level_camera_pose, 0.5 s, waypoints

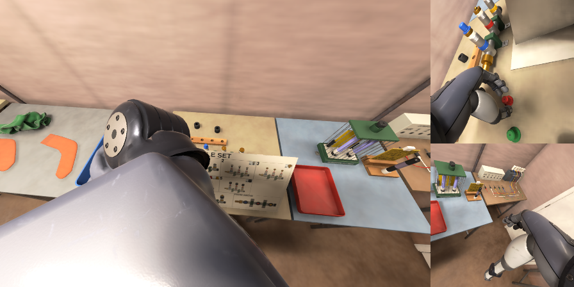R 550 197 -130, 0 100 0, 83 0 55, 96, tips 15 -12 123, 21 106 124, 4 106 125, -13 107 122, -28 104 102. L -191 713 319, 0 100 0, -92 0 -40, 27, tips 15 -26 124, 24 -67 126, 7 -68 125, -10 -40 66, -22 -39 59. Base. Head 57 58. Camera 734, 0 85 53, 100 0 0
R638549218500600500583500555096t500500500i500500500m500500500r500500500l500500500 L452678330500600500408500460027t500500500i500500500m500500500r500500500l500500500 B500500500 E500500

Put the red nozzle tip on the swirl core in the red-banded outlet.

L452678330500600500408500460014t500494500i499507500m500507500l501500500
